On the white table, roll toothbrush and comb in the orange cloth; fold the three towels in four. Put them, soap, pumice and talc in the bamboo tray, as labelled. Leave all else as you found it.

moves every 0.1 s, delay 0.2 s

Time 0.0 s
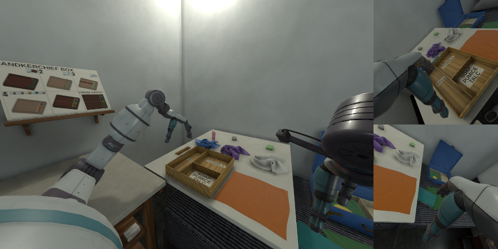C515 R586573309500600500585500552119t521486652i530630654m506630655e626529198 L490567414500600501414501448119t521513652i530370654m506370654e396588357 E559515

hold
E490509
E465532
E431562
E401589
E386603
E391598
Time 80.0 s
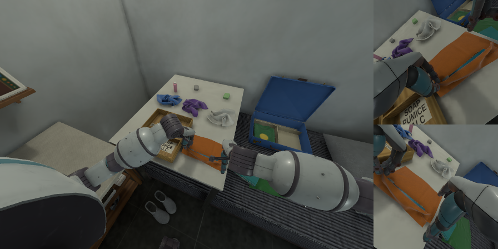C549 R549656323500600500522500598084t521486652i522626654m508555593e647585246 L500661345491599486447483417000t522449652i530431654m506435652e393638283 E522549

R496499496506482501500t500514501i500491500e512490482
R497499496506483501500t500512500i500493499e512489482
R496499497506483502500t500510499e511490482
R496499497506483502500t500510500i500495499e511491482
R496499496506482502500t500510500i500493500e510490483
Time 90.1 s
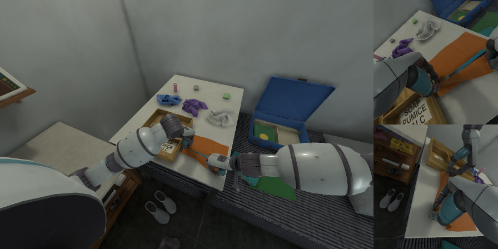C549 R536671311500600499425501567000t522542652i524572653m509554581e647554260 L500661346491599486447483417000t522449652i530431654m506435652e393638283 E522549

R498501501t500502500
R499502501i500499500
R498502502i500500501
Rt500499500i500502501m500499502
R499502502t500498501m500499503
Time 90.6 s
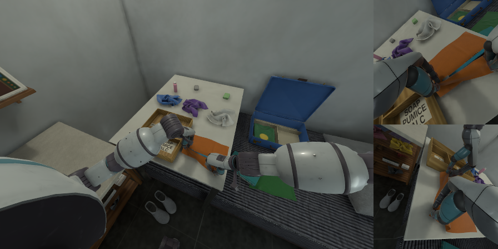C549 R535671311501600499425501567000t522544652i525570653m509556578e646554261 L500661346491599486447483417000t522449652i530431654m506435652e393638283 E522549

R499502502i499504501m500499505
Rt500498501i499505502m500499505
R499502501m500500505
R499502501m500500504
R499502501m500500504
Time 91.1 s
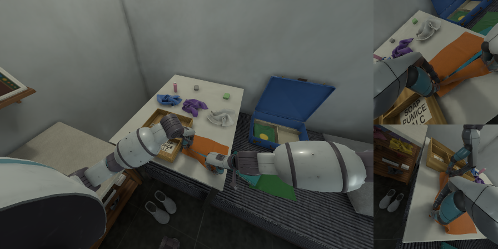C549 R535670312501600499425501567000t522542652i525571654m509554584e646554262 L500661346491599486447483417000t522449652i530431654m506435652e393638283 E522549

hold
Rm500500503
hold
hold
R499502502t500496501i499507502m499500501
R499502503501501501500t500487501i498517502m499500502
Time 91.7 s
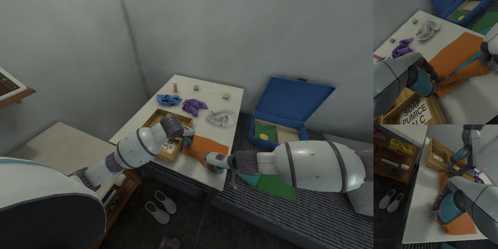C549 R534670312500600499425501567000t522542653i525571654m509554590e646554262 L500661346491599486447483417000t522449652i530431654m506435652e393638283 E522549

R498502503t499480501i497524501m500500503
R499502502501502501500t499480500i497524500m500500502
R499502503502502501500t500483499i498520499
R499502503501502501500t500487499i498512499
R499502502501502501500t500490499i499502500
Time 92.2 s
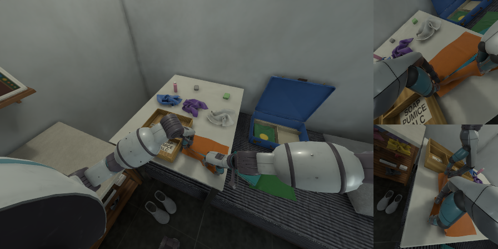C549 R534670314499600501427499568033t521522653i522597655m508554593e646557261 L500661346491599485447483417000t522449652i530431654m506435652e393638283 E522549

R499501503502502502500i500497501
R499501502t501499500i501499500
R499501502501502501500t500511501i501494500m500500499
R498501503502502501500t501520499i502488498m500499496
R498501503502502502500t502527497i503480497
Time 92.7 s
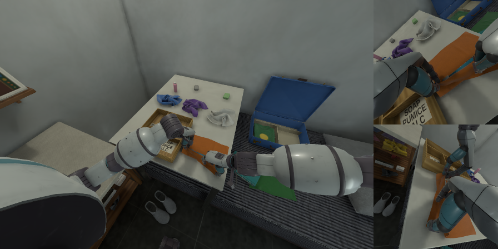C549 R533670315498600502429497571041t521515652i521598654m508554593e647560259 L500661346491599486447483417000t522449652i530431654m506435652e393638283 E522549

R498501503t502521497i502484498m500500496
R498500503501501502500t499488502i498510502m500500503
R499499502501501501500m500500503
Rm500500503
Rt499488501m500501502
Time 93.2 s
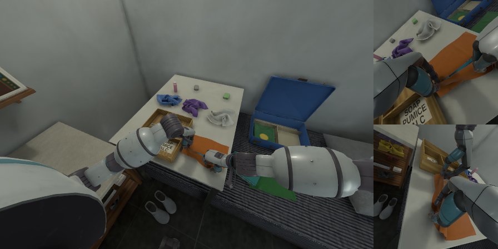C549 R532670317495600504431494572018t522533652i523588654m508554590e647563257 L500661346491599486447483417000t522449652i530431654m506435652e393638283 E522549

Rt500492500
Rt500492500
hold
hold
hold
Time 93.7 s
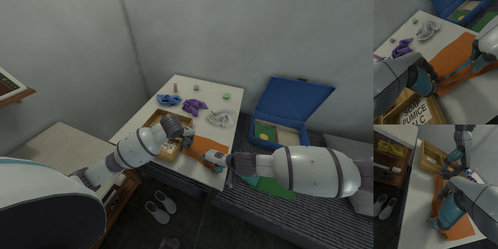C549 R532670317496600504431494572037t521518653i521597655m508554593e647563257 L500661346491599486447483417000t522449652i530431654m506435652e393638283 E522549

hold
R499503500500498500500
R498503499499496498500
R498504499498495497500t501498500
R498504499497494498500
R499504499497494498500
R499504499498495498500t501499501
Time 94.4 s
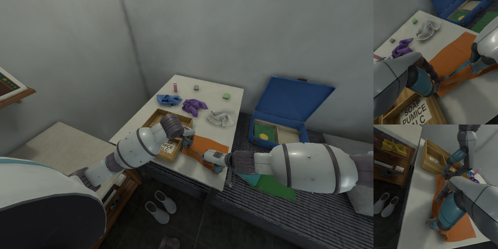C549 R531670316499600502427498568038t521517653i521597655m508554593e644557263 L500661346491599486447483417000t522449652i530431654m506435652e393638283 E522549

R500504499498497499500t500500501
Rt500503500
hold
Rt500503500
Rt500502500i501500500
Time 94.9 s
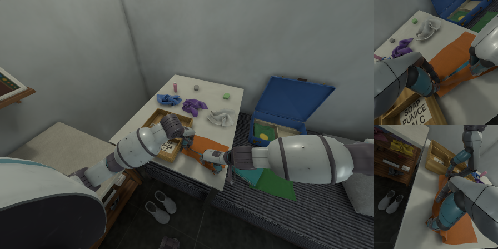C549 R531670317500600500423500564039t522517654i521597655m508554593e642553267 L500661346491599486447483417000t522449652i530431654m506435652e393638283 E522549

Ri501497500
Rt500505500i501494500
R498504499t500508500i501490500
Rt500511500i502488500
Rt500511500i502487500
R500505499t500506500i501491500
R500505499t500507498i501489498m500500498
